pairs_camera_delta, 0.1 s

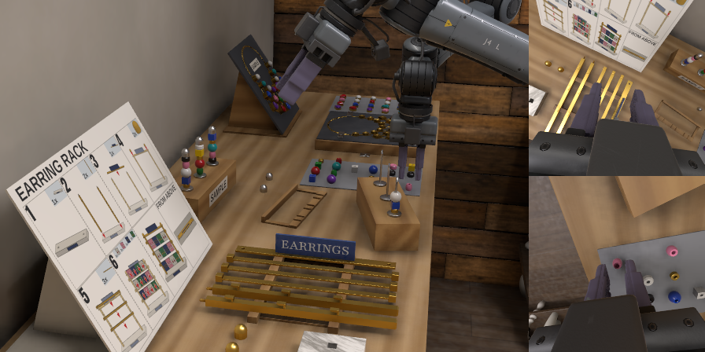R 312 -7 1710, -1 93 36, -98 -9 20, 23. L 37 -135 1251, -58 77 27, -5 -37 93, 40. Base. Camera 655, 1 -93 -36

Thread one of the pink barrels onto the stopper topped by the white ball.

R: position x=+0 y=+10 z=+4 | L: position x=+0 y=+0 z=+0 | base forward=+0 left=+0 turn_left=+0.0
